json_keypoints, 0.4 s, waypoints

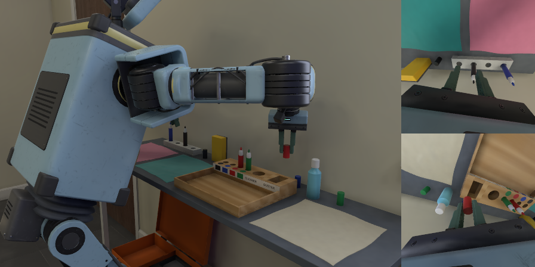R 464 -368 160, 15 9 -98, -55 84 0, 19. L 482 250 146, 26 -6 -96, 22 98 0, 36. Base. Camera -399 -989 452, 62 75 -23, 77 -64 0
{"right": {"points": [446.2, -378.6, 278.5, 474.8, -384.1, 160.5, 453.3, -351.2, 160.3]}, "left": {"points": [450.8, 257.7, 261.7, 487.8, 278.0, 145.8, 475.4, 223.0, 145.9]}, "base": [0.0, 0.0, 0.000]}

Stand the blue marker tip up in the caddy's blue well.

{"right": {"points": [446.0, -378.4, 278.4, 471.8, -379.8, 160.3, 455.7, -355.1, 160.1]}, "left": {"points": [487.0, 383.0, 227.9, 518.9, 411.2, 112.2, 518.5, 354.8, 112.1]}}
